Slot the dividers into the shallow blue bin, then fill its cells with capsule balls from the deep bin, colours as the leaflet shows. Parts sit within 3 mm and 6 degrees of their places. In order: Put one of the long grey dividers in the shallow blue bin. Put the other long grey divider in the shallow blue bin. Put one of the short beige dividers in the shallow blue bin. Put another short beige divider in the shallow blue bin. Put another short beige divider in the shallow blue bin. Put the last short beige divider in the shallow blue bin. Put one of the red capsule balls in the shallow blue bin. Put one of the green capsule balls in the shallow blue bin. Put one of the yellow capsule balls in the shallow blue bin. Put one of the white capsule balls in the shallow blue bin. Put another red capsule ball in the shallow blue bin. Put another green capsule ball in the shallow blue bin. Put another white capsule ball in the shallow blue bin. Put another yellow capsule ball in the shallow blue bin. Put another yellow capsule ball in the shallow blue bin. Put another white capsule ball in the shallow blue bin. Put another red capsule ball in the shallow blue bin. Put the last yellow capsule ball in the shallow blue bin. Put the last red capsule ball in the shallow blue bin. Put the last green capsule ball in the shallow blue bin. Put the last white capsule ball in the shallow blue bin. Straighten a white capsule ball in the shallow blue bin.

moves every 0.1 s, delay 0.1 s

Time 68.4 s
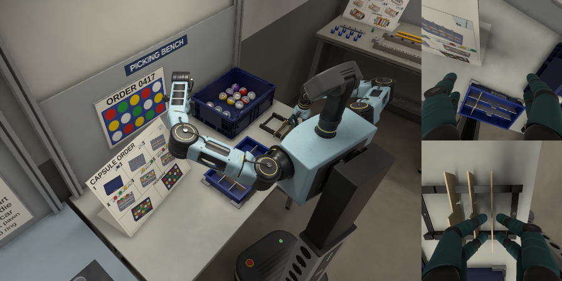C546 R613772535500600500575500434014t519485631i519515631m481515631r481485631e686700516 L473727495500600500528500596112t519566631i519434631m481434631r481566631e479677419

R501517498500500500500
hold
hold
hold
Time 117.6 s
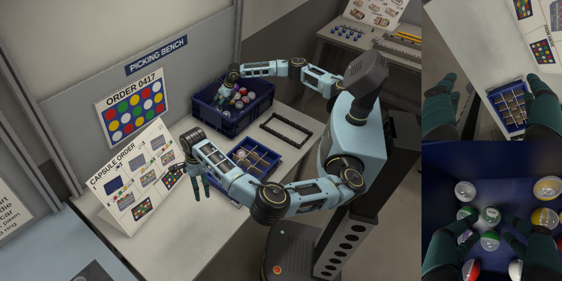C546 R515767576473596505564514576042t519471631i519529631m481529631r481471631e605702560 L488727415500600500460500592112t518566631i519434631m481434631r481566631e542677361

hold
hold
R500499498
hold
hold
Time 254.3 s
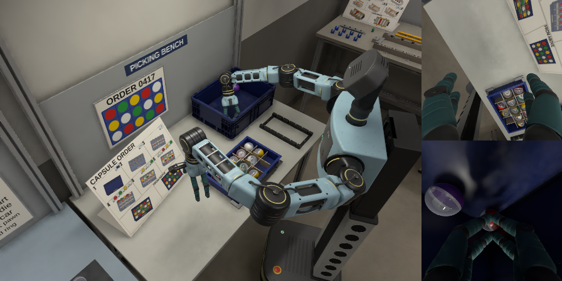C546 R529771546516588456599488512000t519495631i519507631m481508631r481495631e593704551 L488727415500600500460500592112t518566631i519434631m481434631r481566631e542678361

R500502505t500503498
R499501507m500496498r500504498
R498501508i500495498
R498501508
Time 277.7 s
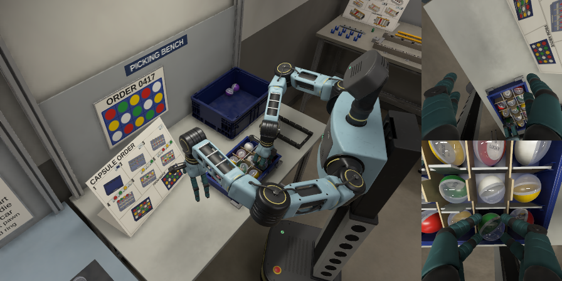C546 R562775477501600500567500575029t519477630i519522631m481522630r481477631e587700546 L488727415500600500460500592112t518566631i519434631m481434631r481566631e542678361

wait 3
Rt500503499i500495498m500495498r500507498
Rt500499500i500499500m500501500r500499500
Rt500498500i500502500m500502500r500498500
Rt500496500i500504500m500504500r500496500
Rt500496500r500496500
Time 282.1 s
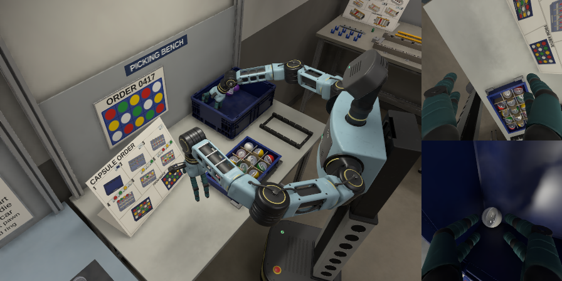C546 R497768573448585510563545437042t518471631i519529631m481529631r481471631e600703557 L487727415500600500460500592112t518566631i519434631m481434631r481566631e542678361

hold
hold
hold
R501499498
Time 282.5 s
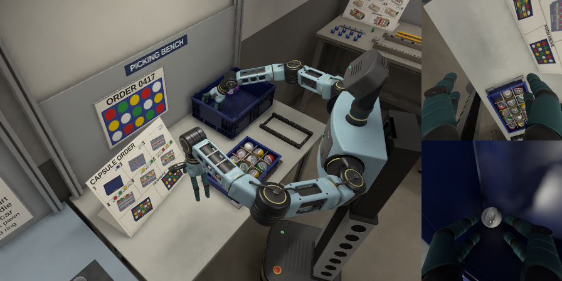C546 R497769573448585510562546437042t518471631i519529631m481529631r481471631e600703557 L488727415500600500460500592112t518566631i519434631m481434631r481566631e542678361

R501499498
hold
hold
R494510500500501500500t500503499i500497500m500496499r500503500
R488521501t500507499i500492499m500490498r500508499
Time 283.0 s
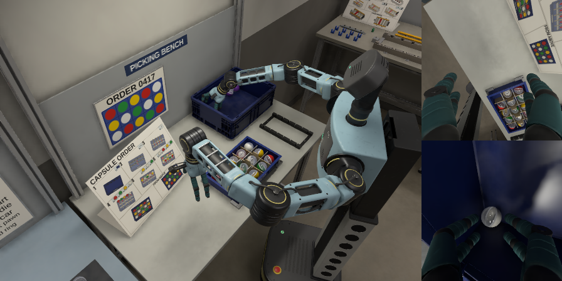C546 R497769573448585510562546437042t518471631i519529631m481529631r481471631e600703556 L488727415500600500460500592112t518566631i519434631m481434631r481566631e542678361

R485526502t500502499i500498500m500496499r500502500
R486523501t500499500m500501500
R492515501i500503501m500504501r500497501
R497507500
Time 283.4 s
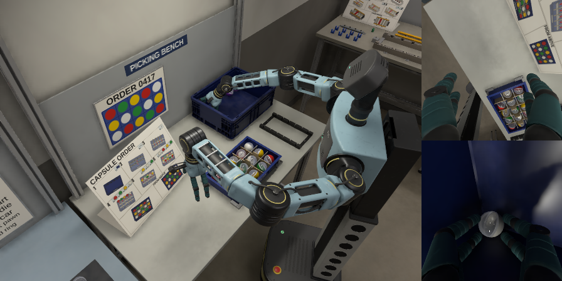C546 R492776573448585510562545436036t518474631i519526630m481525630r481474630e593708551 L487727415500600500460500592112t519566631i519434631m481434631r481566631e542678361

hold
hold
hold
hold
hold
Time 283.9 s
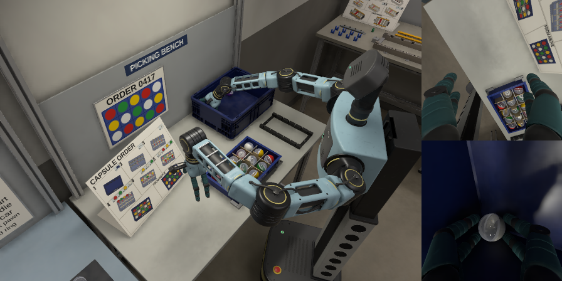C546 R491777573448585510562546436037t518473631i519527631m481527631r481473631e592709548 L488727415500600500460500592112t519566631i519434631m481434631r481566631e542678361

Rt500504500i500495500m500495500r500505500
hold
Rt500504500i500495500m500495500r500505500
Rt500501500i500498499m500498499r500503499
Rt500504499i500494498m500493498r500508498
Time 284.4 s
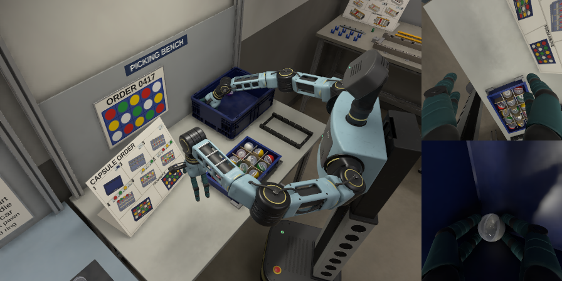C546 R491778573448585510562546436032t518475631i519524631m481524631r481475632e591709548 L488727415500600500460500592112t519566631i519434631m481434631r481566631e542678361

Rt500507498i500489496m500488496r500513496
R502495499t500508498i500487496m500486496r500514496
R507476498
R512453497
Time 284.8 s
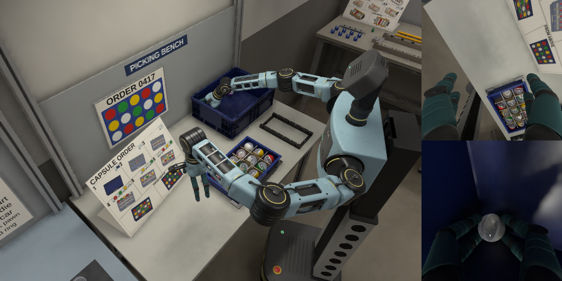C546 R491778573448585510562546436030t518477631i519523630m481523631r481476631e592709549 L488727415500600500460500592112t518566631i519434631m481434631r481566631e542678361

R512434497e520467523
R509426497e514465517
R504423498
R502425495
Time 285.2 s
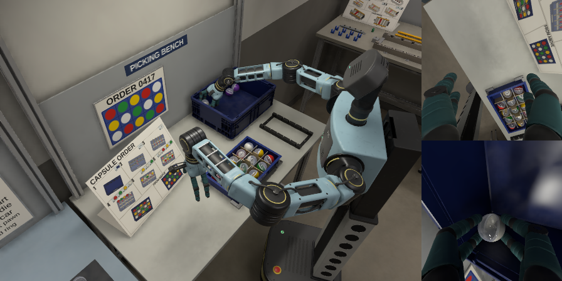C546 R494761573448584511562547436029t518477631i519522630m481523631r481476631e598700556 L488727415500600500460500592112t518566631i519434631m481434631r481566631e542678361

R504431482499500497500
R509441466499500496500
R515459449499500493500
R519476437498499492500
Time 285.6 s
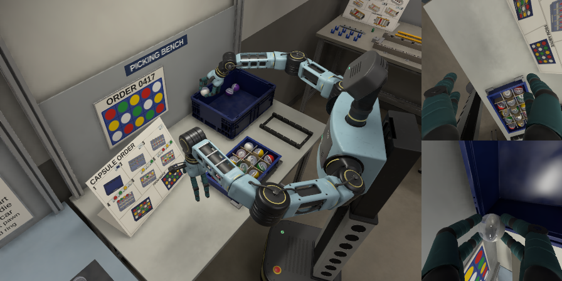C546 R495739569449585510562545436029t518477631i519522630m481523631r481476631e600691558 L488727415500600500460500592112t518566631i519434631m481434631r481566631e542678361

R520490430498499491500
R521496426498500490500
R521499426498500490500
R521499426498500490500
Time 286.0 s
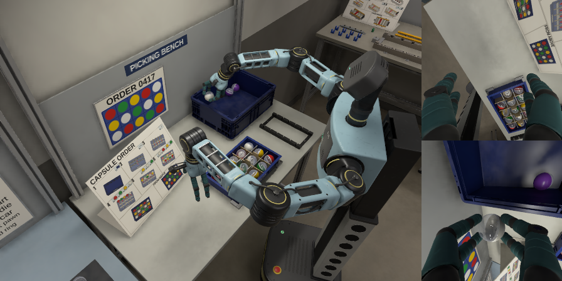C546 R501733548457590509566539436029t518477631i519522630m481523631r481476631e600687557 L488727415500600500460500592112t518566631i519434631m481434631r481566631e542678361

R521499425498499491500e480491485
R522499425498500491500e479490483
R522503426498500491500
R522508427497500490500
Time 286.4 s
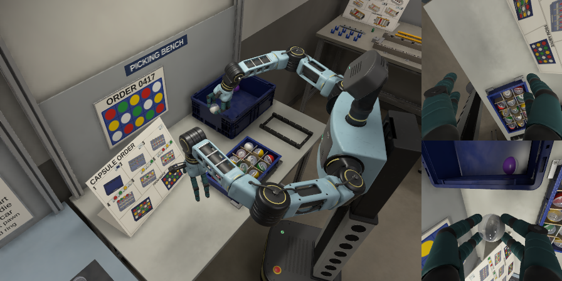C546 R507733524465594508569531435029t518477631i519522630m481523631r481476631e595684554 L488727415500600500460500592112t518566631i519434631m481434631r481566631e542678361

R521515428497499490500
R520521430498499491500
R520527431498500491500
R520530433498500492500
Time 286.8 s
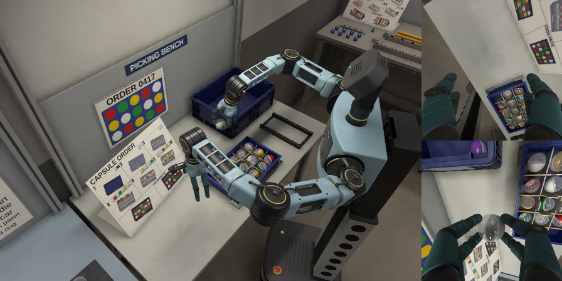C546 R514737501475597505572522434029t518477631i519522630m481523631r481476631e587684546 L488727415500600500460500592112t519566631i519434631m481434631r481566631e542678361

R520532434498500492500
R520533435498500492500
R520533435498500492500
R520533435498500492500
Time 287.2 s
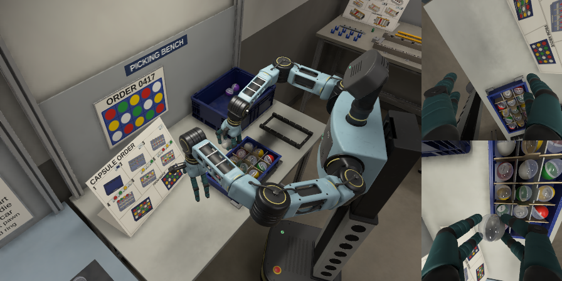C546 R520747479484599504574514434029t518477631i519522630m481523631r481476631e578688535 L488727415500600500460500592112t518566631i519434631m481434631r481566631e542678361

R520533435497499493500
R519532435497500493500
R519532435497500493500
R519531439498500493500
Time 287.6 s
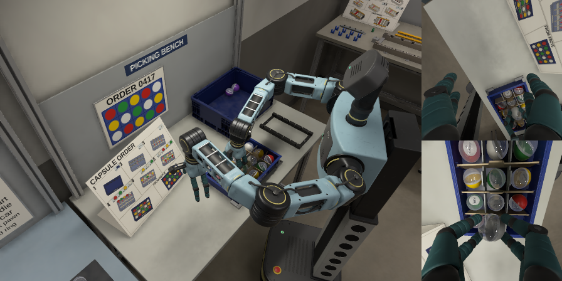C546 R526758458493600502575506434029t518477631i519522630m481523631r481476631e572694521 L488727415500600500460500592112t519566631i519434631m481434631r481566631e542678361

R515522456
R509512476
hold
R502501499499500500500
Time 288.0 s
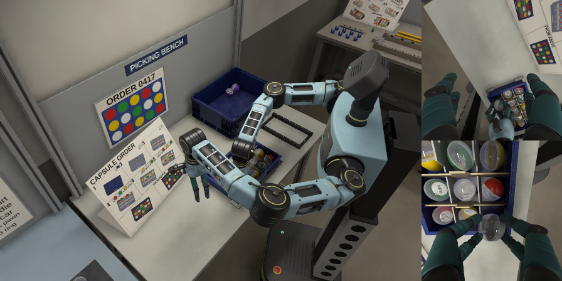C546 R530767442500600501575501434029t518477631i519522630m481523631r481476631e569699507 L488727414500600500460500592112t519566631i519434631m481434631r481566631e542678361

hold
hold
R501499500
R501503500
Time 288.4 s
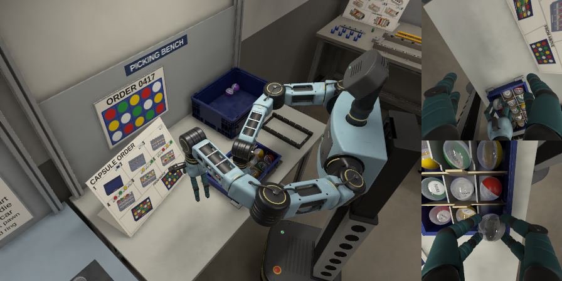C546 R531767442500600500575500434029t518477631i519522630m481523631r481476631e569699507 L488727415500600500460500592112t518566631i519434631m481434631r481566631e542678361

R502511501
R502516501
R502516502
R501512501
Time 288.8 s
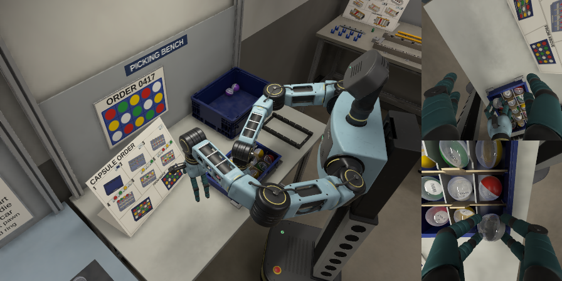C546 R531770441500600500575500434029t518477631i519522630m481523631r481476631e569701507 L488727415500600500460500592112t518566631i519434631m481434631r481566631e542678361

hold
hold
R502500501
hold
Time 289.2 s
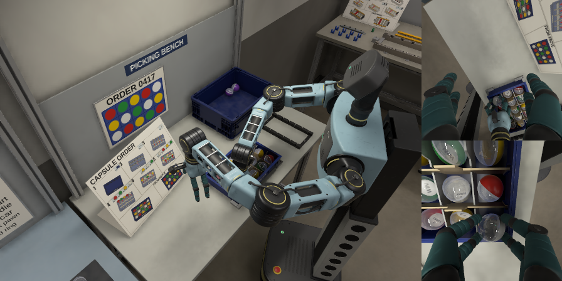C546 R531773441500600500575500434029t518477631i519522630m481523631r481476631e569702506 L488727415500600500460500592112t519566631i519434631m481434631r481566631e542678361

hold
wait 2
R502499502
Ri500489498
hold
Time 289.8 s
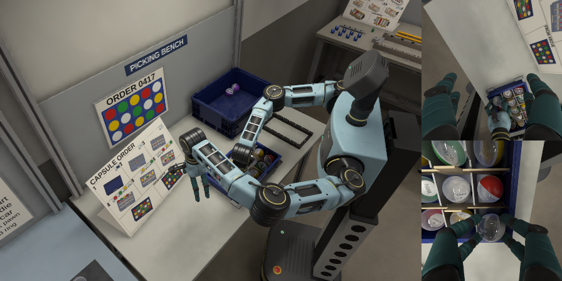C546 R531773442500600500575500434029t518477631i519522630m481523631r481476631e569702506 L488727415500600500460500592112t519566631i519434631m481434631r481566631e542678361

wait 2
Rt500504499i500494498m500493498r500508498
Rt500501500i500499500m500499500r500501500
Rt500498500i500502500m500502500r500498500
Rt500496500i500504500m500504500r500496500
Rt500496500i500504500m500504500r500496500
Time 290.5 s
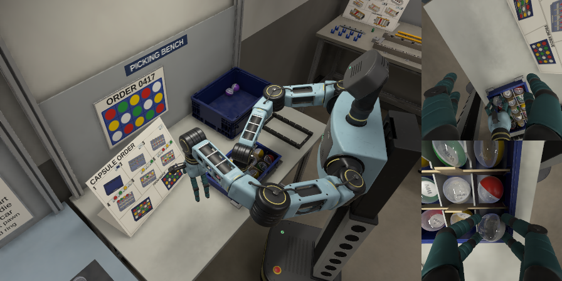C546 R531773442500600500575500434032t519476631i519524631m481524631r481475631e569702507 L488727415500600500460500592112t518566631i519434631m481434631r481566631e542678361

Rt500497500
Ri500503500m500502500r500498500
Rt500499500
R502489502m500501500
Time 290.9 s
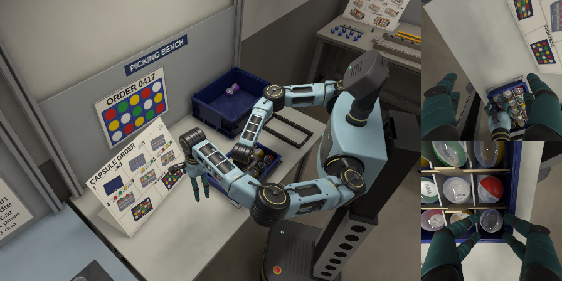C546 R531773442500600500575500434039t519472631i519527631m481528631r481472631e569702507 L488727415500600500460500592112t519566631i519434631m481434631r481566631e542678361

R502467502t500499500m500501500
R503453504499496500500
R505455507500489500500
R508465511500482500500
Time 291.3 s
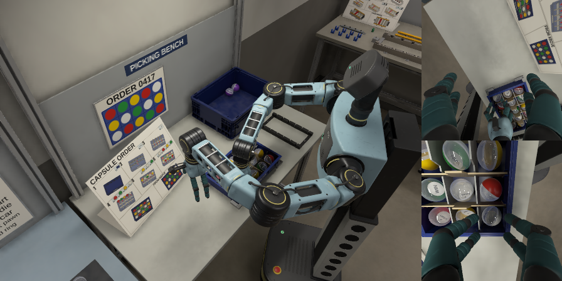C546 R531765442500600500575500434042t519471631i519529631m481529631r481471631e569699508 L488727415500600500460500592112t518566631i519434631m481434631r481566631e542678361

R509473514500477500500
R510477516500475500500
R510479516500475499500
R510479516500475499500
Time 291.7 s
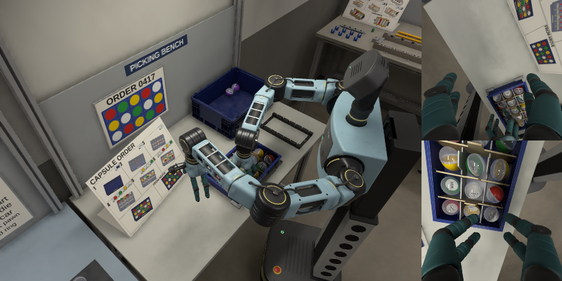C546 R533755446499600500588500453042t519471631i519529631m481529631r481471631e570694514 L488727415500600500460500592112t518566631i519434631m481434631r481566631e542678361

R510480516500475499500
R511480516500474500500
R511479515500474500500
R511480516500475500500
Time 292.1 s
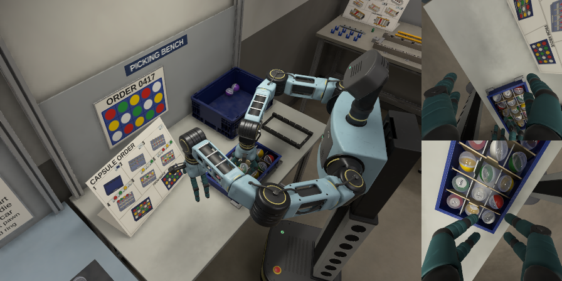C546 R536749451500600499598500479042t519471631i519529631m481529631r481471631e571691520 L488727415500600500460500592112t518566631i519434631m481434631r481566631e542678361

R510480516501475500500
R510479516501475500500
R510479516501474500500
R511480516500474499500
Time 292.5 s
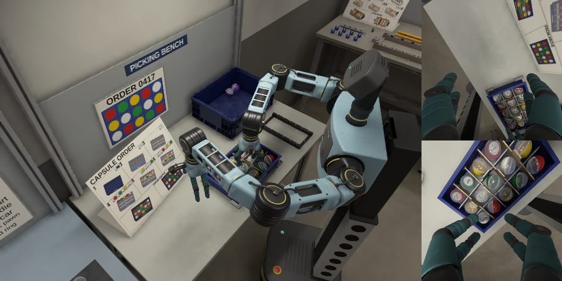C546 R539742456499600500600501508042t519471631i519529631m481529631r481471631e573688525 L488727415500600500460500592112t518566631i519434631m481434631r481566631e542678361

R510480516500475499500
R510480516500475500500
R511479515500475500500
R511479515500475500500
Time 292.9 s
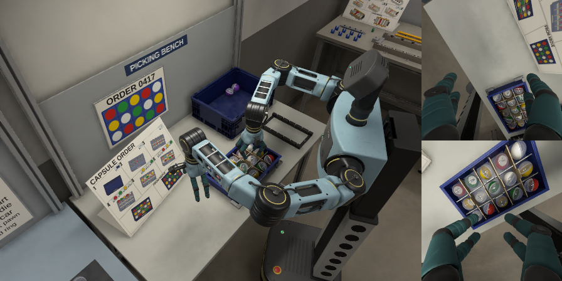C546 R542736461500600500593500536042t519471631i519529631m481529631r481471631e576685530 L488727415500600500460500592112t519566631i519434631m481434631r481566631e542678361

R511480516500475500500
R510480516500474500500
R510480516501474500500
R509482514500478499500
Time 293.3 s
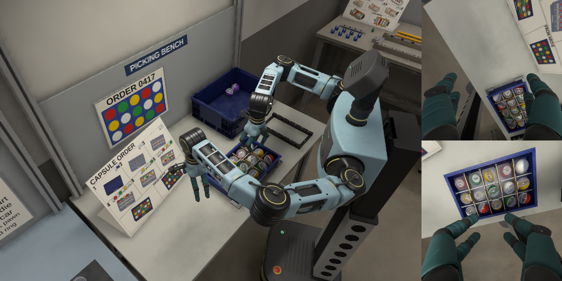C546 R545729466499600499580501560042t519471631i519529631m481529631r481471631e578683535 L488727415500600500460500592112t519566631i519434631m481434631r481566631e542678361

R507488509500486499500
hold
hold
hold
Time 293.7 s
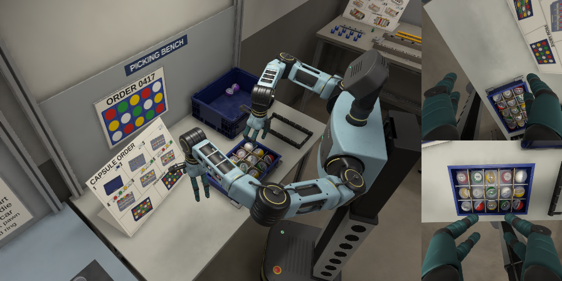C546 R547725469500600499567501575042t519471631i519529631m481529631r481471631e580682537 L488727415500600500460500592112t518566631i519434631m481434631r481566631e542678361

hold
R503521509t500510500i500489500m500490500r500511500e505507509
R504542518t500511500i500488500m500488500r500512500
R506559526t500511500i500487500m500488500r500512500
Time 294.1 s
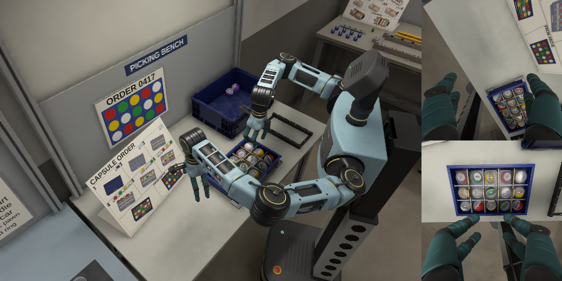C546 R547727470500600499566500575033t519476631i519525631m481525631r481475631e581682538 L488727415500600500460500592112t518566631i519434631m481434631r481566631e542678361

R506565529i500494500m500494500r500506500
R507566529501500500500t500503499i500493498m500494498r500506498
R507566528t500504500i500495500m500496500r500505500
R507566528m500496500
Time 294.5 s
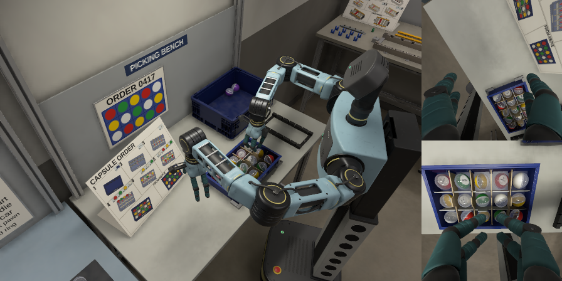C546 R549748479501600500566500575015t519484630i519514631m481515630r481485631e585691545 L488727415500600500460500592112t518566631i519434631m481434631r481566631e542678361

R507563526t500503501m500497501
R506545519t500501500i500497499m500498500r500502499
R504525511t500504498i500492497m500493497r500508497
Rt500501500i500501500m500499500r500501500
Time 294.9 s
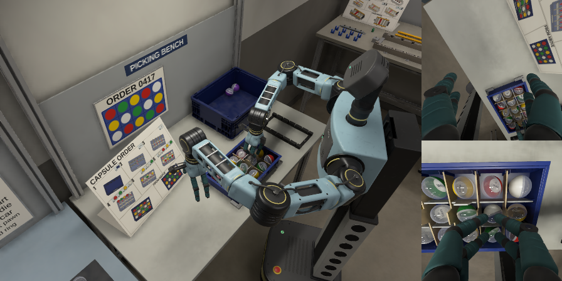C546 R550767487501600500566499575008t519487631i519511631m481512631r481488631e591700550 L488727415500600500460500592112t519566631i519434631m481434631r481566631e542678361

Ri500502501m500501501r500499501
hold
hold
hold
R501505500r500499500
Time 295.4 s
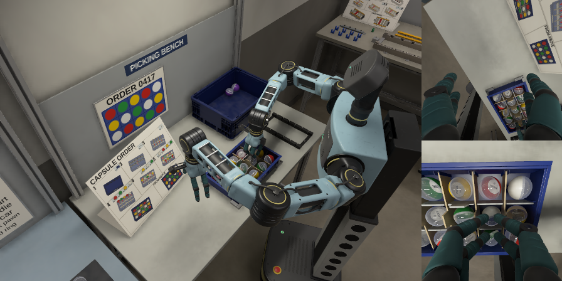C546 R550768487500600500566500575007t519488631i519511631m481512631r481489631e592701551 L488727415500600500460500592112t519566631i519434631m481434631r481566631e542678361

R501511500
R501515499500500501500
R500516499
R500513499
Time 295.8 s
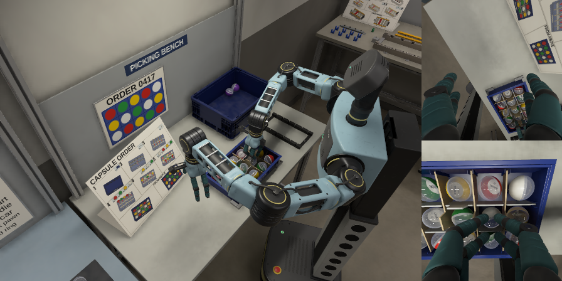C546 R550771487500600500566499575007t519488631i519511631m481512631r481488631e591702550 L488727415500600500460500592112t518566631i519434631m481434631r481566631e542678361

R501509500
R501506500
R501505500
hold
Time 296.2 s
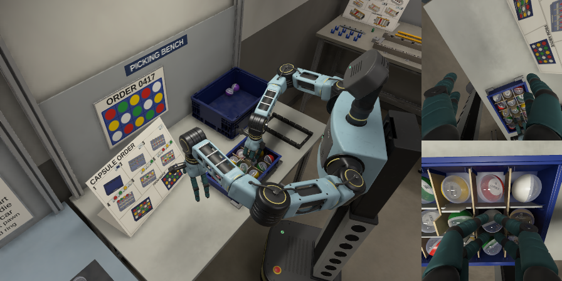C546 R550774487500600500566500575007t519488631i519511631m481512631r481488631e591704550 L488727415500600500460500592112t519566631i519434631m481434631r481566631e542678361

R500501500
hold
hold
R501499500r500501500
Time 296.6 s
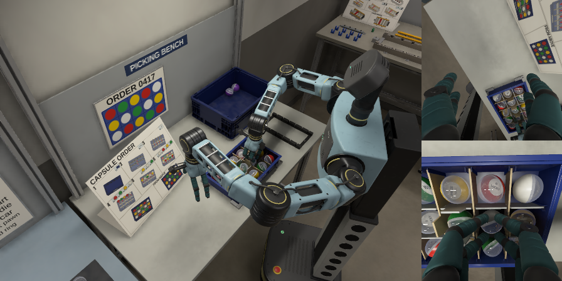C546 R550775487500600500566500575008t519488631i519512631m481512631r481488631e591704550 L488727415500600500460500592112t519566631i519434631m481434631r481566631e542678361

R501496500
R501482500m500499499
R501470500m500499500
R501472500
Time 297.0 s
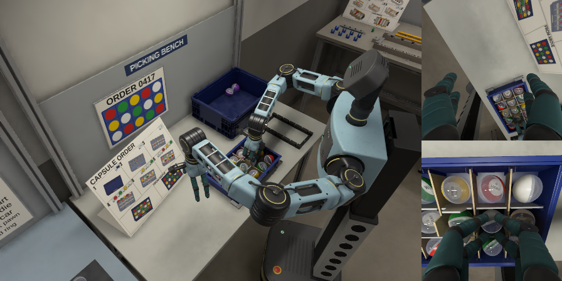C546 R550774487500600500566500575008t519488631i519512631m481512631r481488631e591703550 L488727415500600500460500592112t518566631i519434631m481434631r481566631e542678361

R502483500
Re498494499
hold
hold
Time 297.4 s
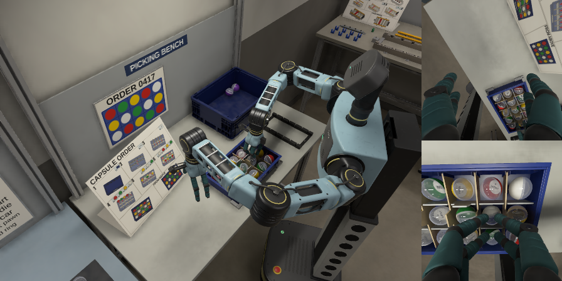C546 R550767487499600500566500575008t519488631i519512631m481512631r481488631e591700550 L488727415500600500460500592112t518566631i519434631m481434631r481566631e542678361

hold
hold
R500479492t500488500i500512500m500512500r500488500
R498458483t500483500i500518500m500518500r500482500
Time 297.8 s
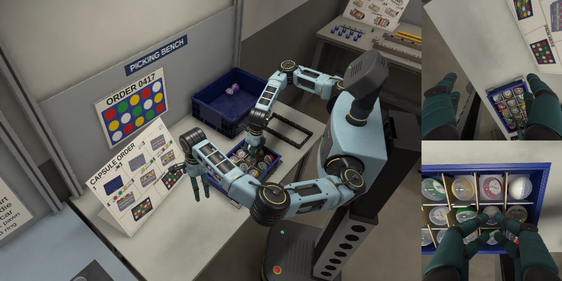C546 R550767487500600500566500575008t519488631i519512631m481511631r481488631e591700550 L488727415500600500460500592112t519566631i519434631m481434631r481566631e542678361

R497441475
R497436472
R497435472
R497435472
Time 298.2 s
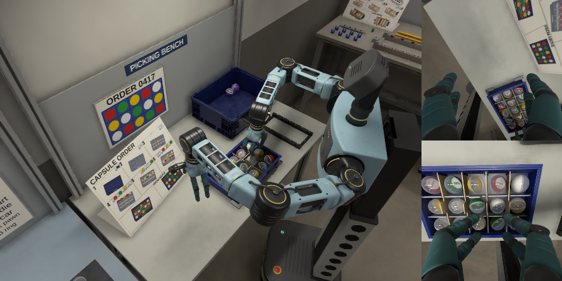C546 R549752481499600500567500575040t519472631i519528631m481528631r481472631e587694547 L488727415500600500460500592112t518566631i519434631m481434631r481566631e542678361

R498435472499499499500
R498438473
R499454480
hold
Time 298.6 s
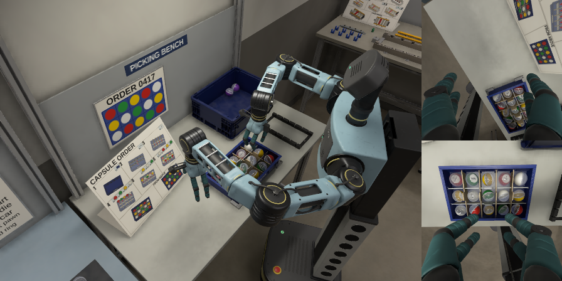C546 R547731472500600500566500575043t519471631i519530631m481529631r481471631e582685540 L488727415500600500460500592112t518566631i519434631m481434631r481566631e542678361

R501490496
hold
hold
hold
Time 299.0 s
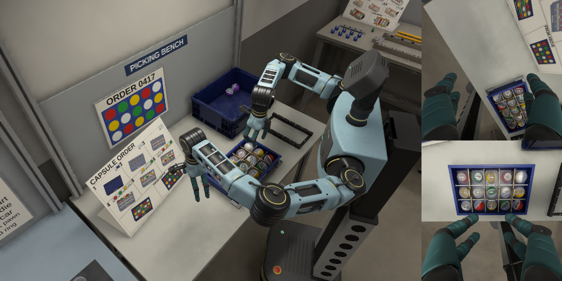C546 R547725469500600500566500575043t519471631i519530631m481529631r481471631e580682537 L488727415500600500460500592112t519566631i519434631m481434631r481566631e542678361

hold
hold
hold
hold
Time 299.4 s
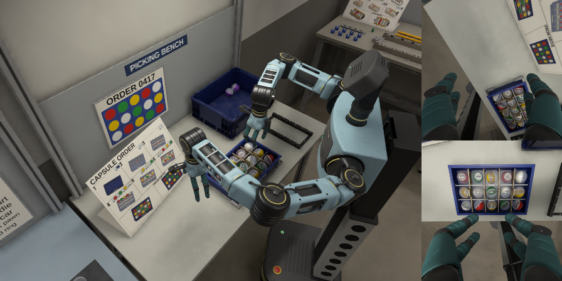C546 R547724469500600500566500575043t519471631i519530631m481529631r481471631e580682537 L488727415500600500460500592112t519566631i519434631m481434631r481566631e542678361

hold
hold
hold
hold
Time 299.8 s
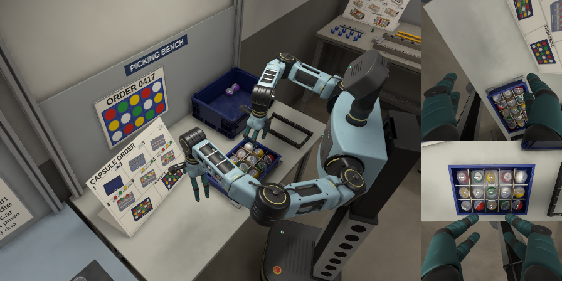C546 R547725469500600500566500575043t519471631i519530631m481529631r481471631e580682537 L488727415500600500460500592112t518566631i519434631m481434631r481566631e542678361

done
